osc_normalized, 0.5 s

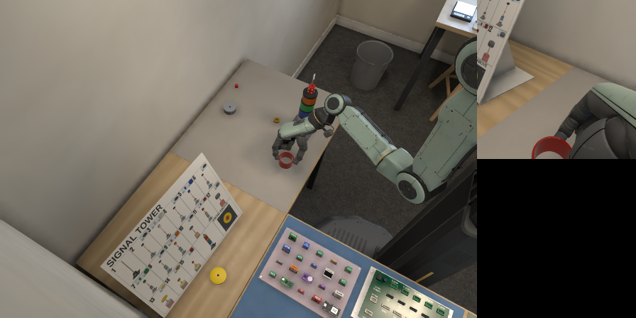R 440 -24 89, -8 41 -91, 98 20 0, 29, tips 20 22 149, 20 89 150, 8 52 84, -13 49 74. Base. Camera 264 647 1178, 25 -46 -85, -88 -47 -1

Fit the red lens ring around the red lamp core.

[0.015, -0.420, 0.612, -0.009, -0.004, -0.317, 0.75, 0.000, 0.000, 0.000, -0.001, -0.006, -0.002, 0.000, 0.001, -0.034, 0.000, 0.008, -0.032, 0.000, 0.000, 0.000]
